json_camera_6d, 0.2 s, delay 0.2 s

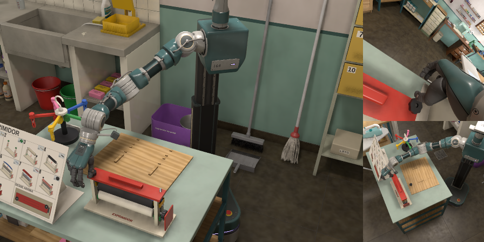R -350 212 1467, -3 84 54, -41 48 -78, 40, tips 17 20 124, 24 74 125, 6 75 125, -10 40 66, -21 39 59. Base. Camera 1171, 2 -83 -55
{"arm": {"position": [-0.350, 0.212, 1.467], "rotation": [0.913, 0.241, -0.328, -0.406, 0.483, -0.776], "gripper": 0.040, "thumb": [0.017, 0.020, 0.124], "index": [0.024, 0.074, 0.125], "middle": [0.006, 0.075, 0.125], "ring": [-0.010, 0.040, 0.066], "little": [-0.021, 0.039, 0.059]}, "base": [0.000, 0.000, 0.000]}

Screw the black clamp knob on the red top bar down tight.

{"arm": {"position": [-0.363, 0.211, 1.479], "rotation": [0.915, 0.246, -0.320, -0.402, 0.488, -0.775], "gripper": 0.050, "thumb": [0.006, 0.010, 0.123], "index": [0.024, 0.074, 0.125], "middle": [0.006, 0.075, 0.125], "ring": [-0.010, 0.040, 0.066], "little": [-0.021, 0.039, 0.059]}, "base": [0.000, 0.000, -0.004]}
